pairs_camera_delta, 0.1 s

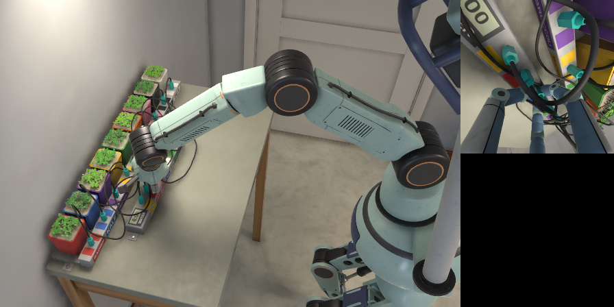R -216 66 1301, -13 33 94, -30 -91 28, 7, tips 0 -10 144, 10 9 146, -9 6 144. Base. Camera 1909, 0 -67 -74

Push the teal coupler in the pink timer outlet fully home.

position x=-1 y=-2 z=+1 rotation rx=+0.1 ry=+0.2 rz=-0.1 grip=+34 thumb thumb_x=+0 thumb_y=+31 thumb_z=-23 index index_x=-38 index_y=-25 index_z=-41 middle middle_x=+36 middle_y=-21 middle_z=-37 | base forward=+0 left=+0 turn_left=+0.0
